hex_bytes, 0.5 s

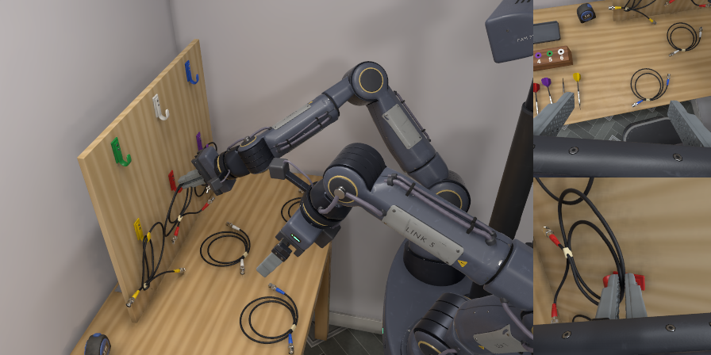R -245 772 1022, -84 49 24, -47 -87 13, 6. L -3 608 617, -45 85 27, 52 0 86, 110. Camera 1013, -3 60 80, 100 5 0

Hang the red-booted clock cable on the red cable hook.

7EE78A9988B57F57F7FFF800800800800800800000
